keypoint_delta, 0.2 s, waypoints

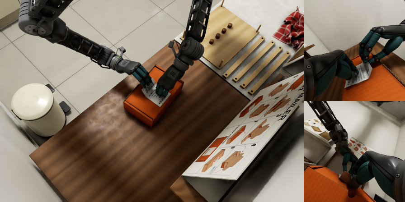R 32 969 553, 70 50 -52, 39 -87 -30, 5, tips 15 37 124, 21 56 125, 5 58 125, -13 53 122. L 82 991 520, -24 96 -15, 54 26 80, 0, tips 14 -45 124, 22 -51 126, 4 -50 125, -12 -47 121. Base. Camera 1079, 5 90 43, 100 -5 0

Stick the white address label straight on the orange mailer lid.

R500496500493515505507485495t500490500i500509500m500509500r500515500 L500511502500500504500500504t501495499i499505498m500503499r500500500
